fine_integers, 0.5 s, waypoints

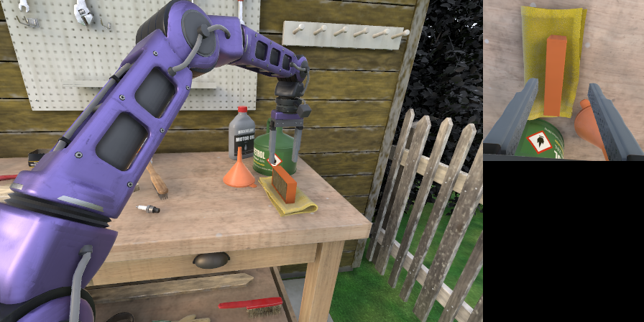R 416 -478 135, 0 0 -100, 12 99 0, 60. Camera -159 -137 379, 87 -32 -36, -34 -94 2
41585,-47758,13463,1959,31313,-43,5965

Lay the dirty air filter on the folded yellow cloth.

39678,-45535,17123,1958,31331,-15,5965
